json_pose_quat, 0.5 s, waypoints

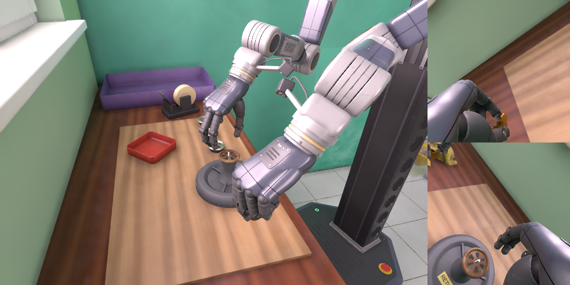R 553 -42 138, 0 0 -100, 99 17 0, 60, tips 15 10 125, 24 84 125, 6 84 125, -10 40 66, -21 39 60. L 635 190 145, 0 0 -100, -99 14 0, 0, tips 15 -37 124, 16 -59 125, 7 -45 63, -10 -42 56, -22 -42 51. Base. Camera 841 435 477, -40 -74 -54, -88 48 -1
{"right": {"position": [0.553, -0.042, 0.138], "rotation": [0.000, 0.645, 0.764, 0.000], "gripper": 0.060, "thumb": [0.015, 0.010, 0.125], "index": [0.024, 0.084, 0.125], "middle": [0.006, 0.084, 0.125], "ring": [-0.010, 0.040, 0.066], "little": [-0.021, 0.039, 0.060]}, "left": {"position": [0.635, 0.190, 0.145], "rotation": [0.001, 0.656, -0.755, 0.000], "gripper": 0.000, "thumb": [0.015, -0.037, 0.124], "index": [0.016, -0.059, 0.125], "middle": [0.007, -0.045, 0.063], "ring": [-0.010, -0.042, 0.056], "little": [-0.022, -0.042, 0.051]}, "base": [0.000, 0.000, 0.000]}

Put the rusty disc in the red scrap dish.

{"right": {"position": [0.555, -0.018, 0.137], "rotation": [0.000, 0.635, 0.773, -0.001], "ring": [-0.010, 0.040, 0.067], "little": [-0.021, 0.039, 0.059]}, "left": {"position": [0.644, 0.215, 0.146], "rotation": [-0.001, 0.677, -0.736, 0.001], "thumb": [0.016, -0.051, 0.120], "index": [0.018, -0.045, 0.121], "middle": [0.006, -0.045, 0.063], "ring": [-0.010, -0.043, 0.056], "little": [-0.021, -0.041, 0.052]}}
